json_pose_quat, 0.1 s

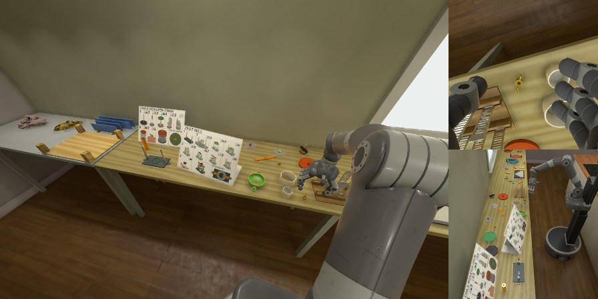R 617 -81 214, -1 0 -100, 22 97 0, 85, tips 0 -57 176, 30 51 178, 0 51 178, -30 51 178. Base. Head 20 39. Camera 21 186 842, 73 26 -63, 34 -94 0
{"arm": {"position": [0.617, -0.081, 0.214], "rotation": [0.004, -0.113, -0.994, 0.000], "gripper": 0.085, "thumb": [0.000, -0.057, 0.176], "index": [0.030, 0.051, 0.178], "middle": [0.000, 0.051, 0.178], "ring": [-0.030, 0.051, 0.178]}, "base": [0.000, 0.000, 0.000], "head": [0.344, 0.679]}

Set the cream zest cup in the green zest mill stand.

{"arm": {"position": [0.645, -0.053, 0.184], "rotation": [0.001, -0.130, -0.992, -0.002], "gripper": 0.072, "thumb": [0.000, -0.047, 0.176], "index": [0.030, 0.043, 0.178], "middle": [0.000, 0.043, 0.178], "ring": [-0.030, 0.043, 0.178]}}
